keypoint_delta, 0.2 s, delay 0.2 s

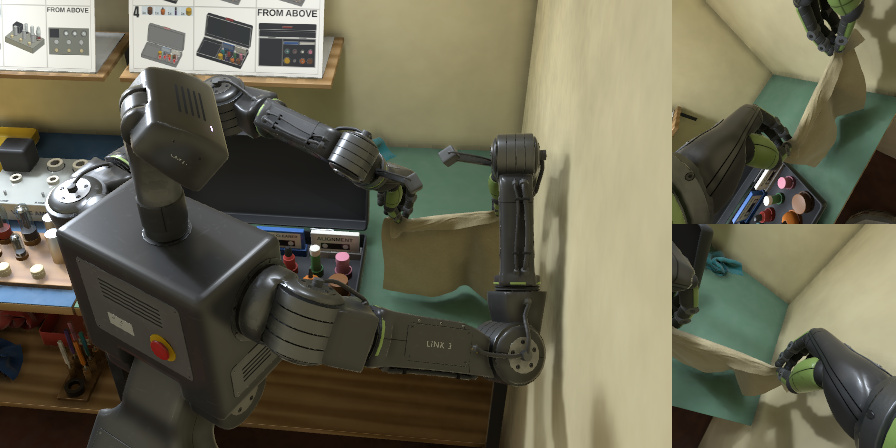R 253 898 1127, 1 100 3, 23 -3 97, 0, tips 15 45 122, 22 56 125, 5 55 124, -12 52 122, -28 54 109. L 77 929 1152, 2 100 2, -59 3 -81, 0, tips 16 -46 121, 22 -58 125, 4 -55 123, -13 -53 122, -28 -55 110. Base. Camera 1953, -2 63 77, 100 4 0

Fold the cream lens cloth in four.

R501520508t502513494i499491497m500497499r500500500l500500500 L501516510500500500500500500t501489495i499510496m500502499r500500500l500500500 B500500500
